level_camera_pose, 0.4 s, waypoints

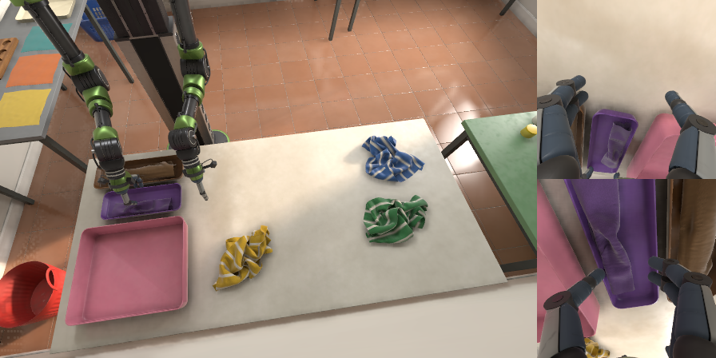R -556 953 407, 0 100 1, -4 -1 100, 60, tips 0 -39 145, 12 38 147, -12 38 147. L -286 950 448, 0 100 0, 29 0 -96, 110, tips 0 64 146, 12 -63 147, -12 -62 147. Base. Camera 1057, -1 90 44, 100 1 0
R361738352500600501496499600060t500500500i500500500m500500500 L428738362500600500529500404110t500500500i500500500m500500500 B500500500

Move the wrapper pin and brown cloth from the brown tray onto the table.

R361738352500600501496499600052t500513502i500497502m500497502 Lt500499500
